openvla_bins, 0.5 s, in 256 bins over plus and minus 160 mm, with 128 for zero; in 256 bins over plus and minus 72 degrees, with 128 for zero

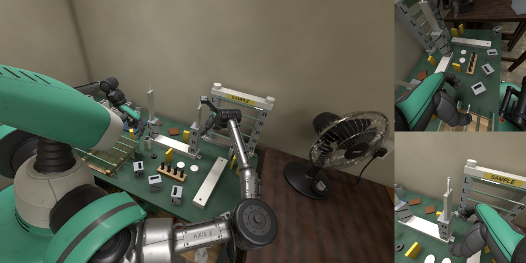R 37 -13 827, -51 54 67, 39 -55 74, 66, tips 15 6 124, 24 87 126, 6 87 126, -10 40 66, -21 39 59. L -302 14 822, -25 94 23, -89 -13 -44, 69, tips 15 -5 124, 23 -89 125, 6 -89 126, -10 -41 66, -21 -39 59. Base. Camera 721, 10 -78 -62

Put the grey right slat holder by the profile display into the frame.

130 149 102 128 128 128 175 128 128 128 128 128 128 128 127 128 128 128 128 128 128 128 110 102 168 133 103 103 183 128 128 128 128 128 128 128 128 128 128 128 128 128 128 128 128 128 128
